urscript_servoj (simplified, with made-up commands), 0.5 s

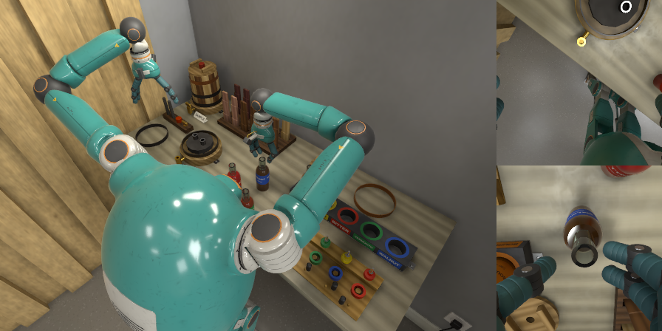R joints 109 37 -77 101 101 -86 7, 405 15 1001, 0 0 -100, 18 98 0, 39, tips 0 -28 145, 12 28 146, -12 27 147. L joints 123 111 -79 116 -60 110 -29, 306 398 1172, 0 0 -100, 42 -91 0, 126, tips 0 75 145, 12 -74 147, -12 -74 147. Torso joints 467. Base. Camera -219 -379 1726, 55 41 -72, 56 -83 -5
right: servoj([1.9061, 0.6449, -1.3519, 1.7582, 1.7576, -1.5078, 0.1261])
right: rq_move(177)
right: set_thumb([0.000, -0.028, 0.145])
right: set_index([0.012, 0.028, 0.146])
right: set_middle([-0.012, 0.027, 0.147])
left: servoj([2.1520, 1.9338, -1.3836, 2.0222, -1.0500, 1.9199, -0.5071])
left: rq_move(0)
left: set_thumb([0.000, 0.075, 0.145])
left: set_index([0.012, -0.074, 0.147])
left: set_middle([-0.012, -0.074, 0.147])
set_torso([0.467])
set_base([0.000, 0.000, 0.0000])

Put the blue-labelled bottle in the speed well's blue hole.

right: servoj([1.8665, 0.6316, -1.3764, 1.7652, 1.7111, -1.4768, 0.1336])
right: rq_move(198)
right: set_thumb([0.000, -0.023, 0.145])
right: set_index([0.012, 0.021, 0.146])
right: set_middle([-0.012, 0.021, 0.147])
